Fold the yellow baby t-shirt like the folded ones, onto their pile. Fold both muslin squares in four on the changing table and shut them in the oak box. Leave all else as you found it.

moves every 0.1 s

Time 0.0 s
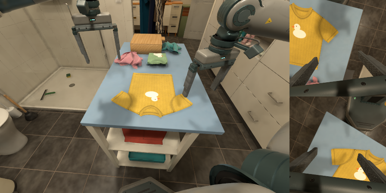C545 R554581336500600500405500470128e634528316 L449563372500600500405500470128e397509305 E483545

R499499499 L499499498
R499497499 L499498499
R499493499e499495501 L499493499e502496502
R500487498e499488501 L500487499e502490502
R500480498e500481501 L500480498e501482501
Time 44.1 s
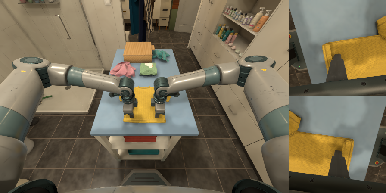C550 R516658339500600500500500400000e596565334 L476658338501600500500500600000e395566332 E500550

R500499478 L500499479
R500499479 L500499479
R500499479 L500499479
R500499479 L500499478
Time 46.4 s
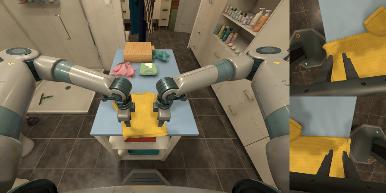C550 R517643322500600500500500400030e599557334 L474643321500600500500500600030e392557332 E500550

R497502517500499500500 L498502516500499500500
R494505536500498500500 L497505533500498500500
R492507551500497500500 L495507548500497500500
R492508555500497500500 L494508551500497500500
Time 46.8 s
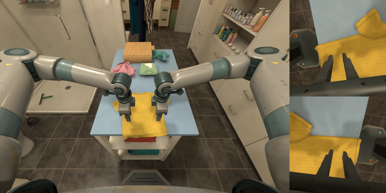C550 R515645334500600499503499400030e598557334 L473645332500600500498500600030e391557331 E500550

R492508555501497500500 L494508551500497500500
R492507555501497500500e484502506 L495507550501497500500
R492507555501497500500e481501507 L495507550501497500500
R492507555501497500500 L495507550501497500500
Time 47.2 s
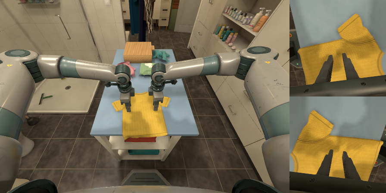C550 R512648353501600499506499400030e593558336 L471647350500600499494501600030e391558331 E500550

R492507555501497500500 L495508550501497500500
R492508555501497501500 L495508551501497500500
R492507555501497501500 L495508550501497500500e515505506
R492509553 L495508549501497500500e518506507
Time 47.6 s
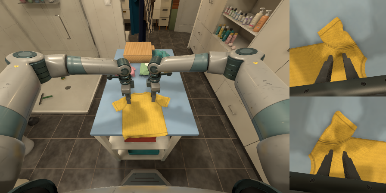C550 R510651372500600499510499400030e586560338 L470651367500600499490501600030e394560332 E500550

R495515542501498500500 L496514540e517509506
R498522529 L498521529e516514505
R500520515 L499520515
R501514506 L500514506
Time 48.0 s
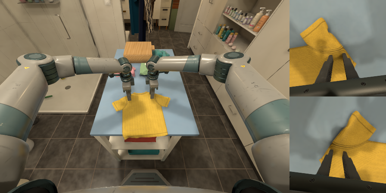C550 R509657381500600499511499401030e579564339 L469657377500600499489501599030e399563334 E500550

R500507501 L500507501
R500505499 L500505500
R500503502501501500500 L501503503
R502501506501502500500 L502502508500502500500
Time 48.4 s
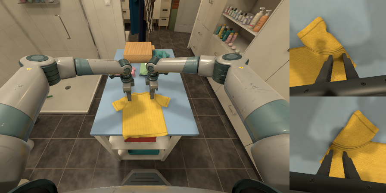C550 R509658382500600500511500401030e578566339 L469659378500600500489500599030e400565334 E500550

R503500509500503500500 L503500512
R504501510 L503500513500503500500
R503501510500502500500 L503500514
R503500510500502500500 L503500514501503500500
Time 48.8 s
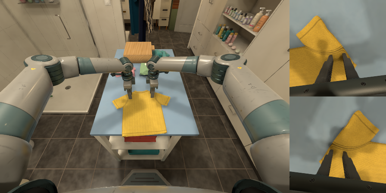C550 R509659386500600499508499400030e577566339 L470659382500600500492500600030e403565335 E500550

R503500509501503500500 L503500514
R504500510500503500500 L503500513500503500500
R504500510501503500500 L503500513
R504500510500503500500 L503500513500503500500
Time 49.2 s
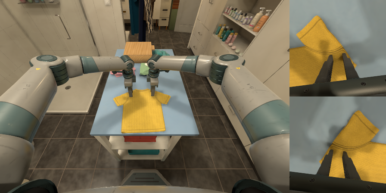C550 R511659390500600500505500400030e576567340 L471659387500600499495501600030e406566336 E500550

R503500510 L503500514
R503500510500502500500e491500501 L503500514501503500500
R503500510501502500500 L503500514
R503499509501503500500 L502498513501503500500
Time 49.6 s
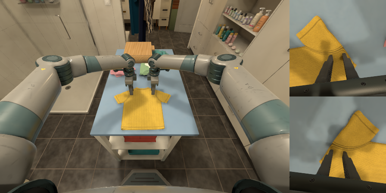C550 R512659393500600500502500400030e574567340 L471659392500600500498500600030e410567337 E500550

R503490504 L501489507
R503479499 L500479501
R503470495 L498470496
R503466493 L498466492e492480500
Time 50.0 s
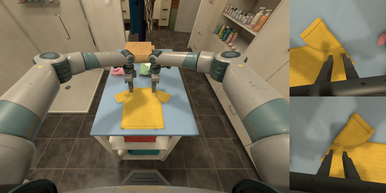C550 R512653393500600500500500400030e575564339 L471653393500600500500500600030e410564337 E500550

R502466492 L498466492e493479500
R502468493 L498468493
R502478495 L498478495
R501488497
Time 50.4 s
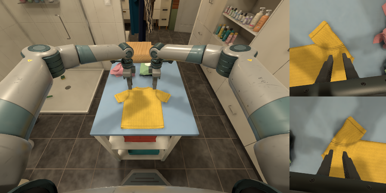C550 R513643392500600500500500400030e579558340 L471643391500600500500500600030e407557337 E500550

hold
hold
L500499499
R500499496500501500500 L499499498500501500500
R496499484500507500500e501499500 L495499497500507500500
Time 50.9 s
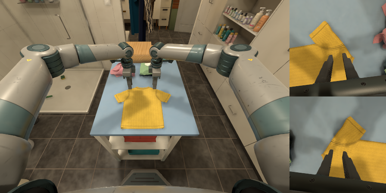C550 R513642391500600500500500400030e579557339 L470642391500600500500500600030e406557337 E500550

R491500470500514500500e505498499 L491500495500513500500
R487500460500519500500e506495499 L487500494500518500500
R485500455500521500500e505498499 L485500493500521500500
R485500454500521500500e504500499 L485500494500521500500
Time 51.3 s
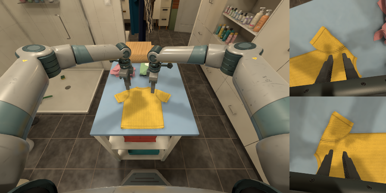C550 R510643380500600501482501402030e582555339 L467643390500600500518500598030e403557336 E500550

R485500454499521500500e503501499 L485499494500521500500
R486501455499521500500 L486501494500521500500
R486501455499521500500 L486500493500521500500
R486500455499521500500 L485500494500521500500
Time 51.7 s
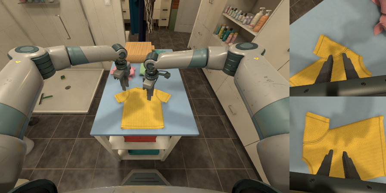C550 R505643367500600500461500408030e583556339 L462643388500600500539500592030e398557334 E500550

R486500455499521500500 L486500493500521500500
R485500454499521500500 L486500494500521500500
R485500455500521500500e492502502 L486500494500521500500
R485500454500521500500e491503502 L486500494500521500500
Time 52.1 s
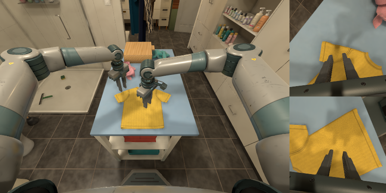C550 R500644350500600500437500422030e581557339 L457644386500600500563500578030e393557332 E500550

R485501456500521500500e487502503 L486500494500521500500
R481503466499521500500e483508503 L488502494501520500500e492501497
R476506477499520500500e476510504 L491505495501520500500e495503498
R471506486499520500500 L493506496500520500500
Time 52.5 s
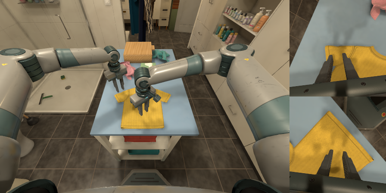C550 R493645338500600500420500440030e576558341 L453645385500600500580499560030e389557330 E500550

R470508489500520500500 L494508496500519500500
R470508490500520500500 L494508496500519500500
R470508489500519501500 L495507495500519500500
R470507489501519501500 L495507495500520501500
